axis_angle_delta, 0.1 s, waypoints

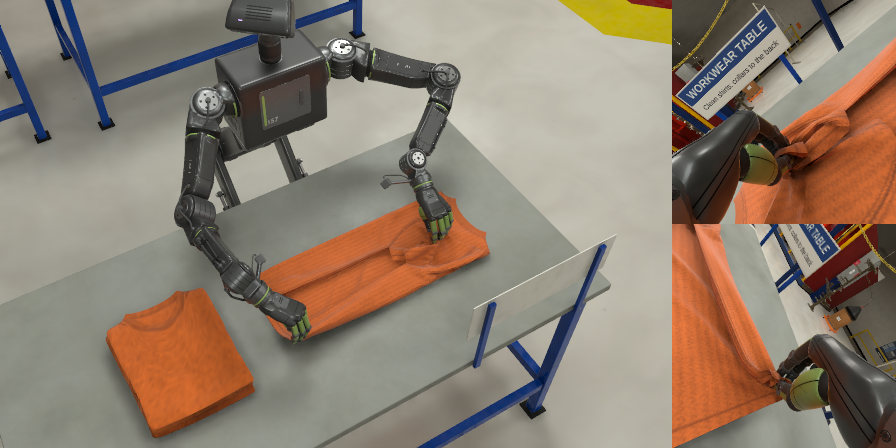R 690 -293 83, 28 1 -96, 64 74 20, 0, tips 16 44 122, 21 57 126, 4 55 124, -13 51 122, -28 53 109. L 587 206 45, 37 -4 -93, -93 8 -37, 0, tips 17 -46 122, 21 -60 126, 4 -54 124, -12 -51 122, -28 -53 109. Base. Camera 1625 -700 1721, -56 32 -77, 50 86 -1

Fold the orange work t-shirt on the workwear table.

right position: 1.0 -0.3 -0.1; rotation: -0.04 1.00 -0.01 0.5; thumb: 0.2 1.4 -0.6; index: 0.0 -1.2 -0.5; middle: 0.0 -0.3 -0.2; ring: 0.0 0.0 0.0; little: 0.0 0.0 0.0
left position: 0.0 0.0 0.0; gripper: 0.1; thumb: 0.2 -2.0 -1.0; index: -0.1 1.8 -0.8; middle: 0.0 0.4 -0.2; ring: 0.0 -0.2 0.0; little: 0.0 0.0 0.0
base: 0.0 0.0 0.0
